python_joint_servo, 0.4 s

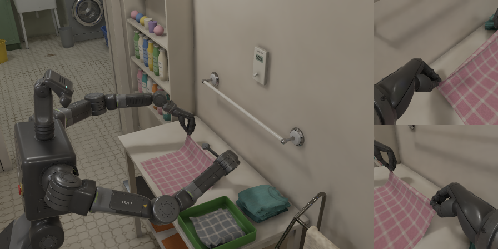R joints 73 19 -40 52 81 -57 -8, 714 -84 838, -5 53 -85, 89 41 20, 0, tips 17 51 120, 25 54 125, 4 53 126, -13 48 122, -27 50 110. L joints 88 39 -78 61 92 -44 4, 716 226 838, 5 -28 -96, -95 28 -14, 0, tips 10 -45 124, 22 -48 125, 1 -54 128, -13 -46 122, -27 -49 109. Torso joints 185. Base. Camera 1 -1249 1841, 37 78 -50, 90 -44 -2
right.servo_j([1.265, 0.324, -0.699, 0.906, 1.405, -0.994, -0.138])
right.gripper.move(0.000)
right.move_thumb(0.017, 0.051, 0.120)
right.move_index(0.025, 0.054, 0.125)
right.move_middle(0.004, 0.053, 0.126)
right.move_ring(-0.013, 0.048, 0.122)
right.move_little(-0.027, 0.050, 0.110)
left.servo_j([1.542, 0.682, -1.362, 1.067, 1.606, -0.776, 0.070])
left.gripper.move(0.000)
left.move_thumb(0.010, -0.045, 0.124)
left.move_index(0.022, -0.048, 0.125)
left.move_middle(0.001, -0.054, 0.128)
left.move_ring(-0.013, -0.046, 0.122)
left.move_little(-0.027, -0.049, 0.109)
torso.move(0.185)
base.move(0.000, 0.000, 0.000)

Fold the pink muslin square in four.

right.servo_j([1.238, 0.389, -0.702, 1.074, 1.370, -1.008, -0.030])
right.move_thumb(0.019, 0.068, 0.110)
right.move_index(0.020, 0.039, 0.118)
right.move_middle(0.005, 0.045, 0.121)
left.servo_j([1.564, 0.757, -1.369, 1.206, 1.555, -0.778, 0.164])
left.move_thumb(0.019, -0.074, 0.108)
left.move_index(0.019, -0.031, 0.117)
left.move_middle(0.005, -0.039, 0.121)
